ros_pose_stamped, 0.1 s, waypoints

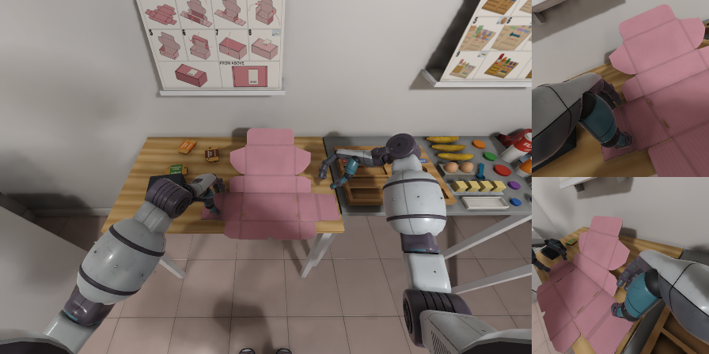R 616 -232 86, -38 55 -74, 88 46 -12, 40, tips 22 28 153, 30 88 154, 6 88 155. L 555 176 42, 4 -23 -97, -100 1 -4, 70, tips 21 -13 153, 30 -103 155, 6 -103 154. Base. Head 0 52. Camera 133 1 719, 62 0 -79, 0 -100 0
right_pose: {position: {x: 0.6159, y: -0.2324, z: 0.0861}, orientation: {x: -0.503, y: -0.787, z: -0.137, w: 0.331}}
right_gripper: {position: 0.0401}
right_thumb: {thumb_x: 0.0216, thumb_y: 0.0276, thumb_z: 0.1528}
right_index: {index_x: 0.0298, index_y: 0.0880, index_z: 0.1544}
right_middle: {middle_x: 0.0060, middle_y: 0.0882, middle_z: 0.1549}
left_pose: {position: {x: 0.5548, y: 0.1761, z: 0.0422}, orientation: {x: 0.697, y: -0.708, z: 0.097, w: 0.068}}
left_gripper: {position: 0.0701}
left_thumb: {thumb_x: 0.0213, thumb_y: -0.0126, thumb_z: 0.1535}
left_index: {index_x: 0.0299, index_y: -0.1031, index_z: 0.1547}
left_middle: {middle_x: 0.0060, middle_y: -0.1032, middle_z: 0.1544}
base: {forward: 0.0000, left: 0.0000, turn_left: 0.000}
head: {pan: 0.000, tilt: 0.907}

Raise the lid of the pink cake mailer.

right_pose: {position: {x: 0.6788, y: -0.2263, z: 0.0773}, orientation: {x: -0.480, y: -0.726, z: -0.197, w: 0.451}}
right_gripper: {position: 0.0392}
right_thumb: {thumb_x: 0.0216, thumb_y: 0.0286, thumb_z: 0.1528}
right_index: {index_x: 0.0297, index_y: 0.0887, index_z: 0.1550}
right_middle: {middle_x: 0.0060, middle_y: 0.0873, middle_z: 0.1542}
left_pose: {position: {x: 0.5546, y: 0.1758, z: 0.0422}, orientation: {x: 0.691, y: -0.713, z: 0.096, w: 0.071}}
left_gripper: {position: 0.0715}
left_thumb: {thumb_x: 0.0215, thumb_y: -0.0126, thumb_z: 0.1535}
left_index: {index_x: 0.0299, index_y: -0.1028, index_z: 0.1547}
base: {forward: 0.0000, left: -0.0003, turn_left: 0.000}
head: {pan: -0.002, tilt: 0.908}
